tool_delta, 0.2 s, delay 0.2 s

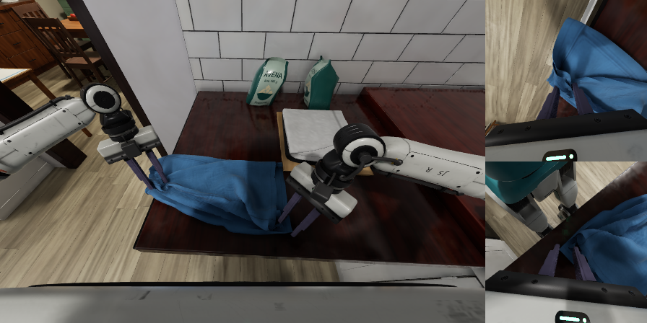R 125 440 136, -27 94 -22, -63 0 78, 34. L -270 439 268, 15 96 -23, 85 -1 52, 34. Base. Head 0 52. Camera 1322, 0 78 62, 100 0 0

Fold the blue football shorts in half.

R507492471500500500510 L492491473501500500511 B500500500 E500500
